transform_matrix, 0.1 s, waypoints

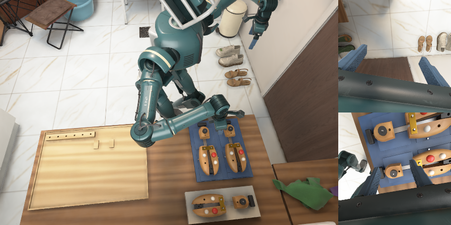R 413 -233 928, 18 14 -97, 63 -77 0, 61. L 317 322 980, -1 0 -100, -39 92 0, 110. Base. Camera 419 -674 1756, -25 39 -89, 83 56 2
right matrix: 0.755 0.632 0.176 0.413 0.616 -0.775 0.143 -0.233 0.227 0.000 -0.974 0.928; gripper: 0.061
left matrix: -0.921 -0.390 -0.008 0.317 -0.390 0.921 -0.003 0.322 0.008 0.000 -1.000 0.980; gripper: 0.110
base: 0.000 0.000 0.000

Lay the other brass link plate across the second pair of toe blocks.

right matrix: 0.756 0.634 0.162 0.382 0.618 -0.773 0.142 -0.233 0.215 -0.008 -0.977 0.928; gripper: 0.066
left matrix: -0.921 -0.390 -0.007 0.317 -0.390 0.921 -0.002 0.322 0.008 0.001 -1.000 0.981
